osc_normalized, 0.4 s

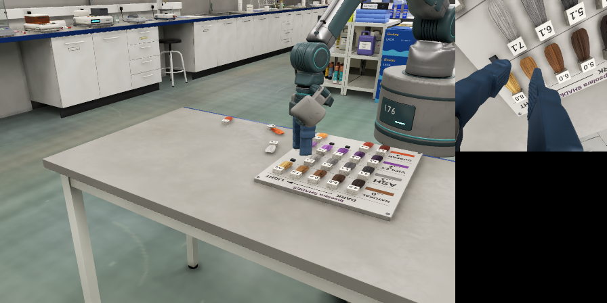R 669 151 72, 2 8 -100, 23 97 8, 31. Base. Camera 1277 928 478, -40 -83 -39, -90 43 0

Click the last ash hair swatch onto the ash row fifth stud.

[-0.035, -0.305, -0.006, 0.006, -0.002, -0.741, 0.31, 0.000, 0.000, 0.000]
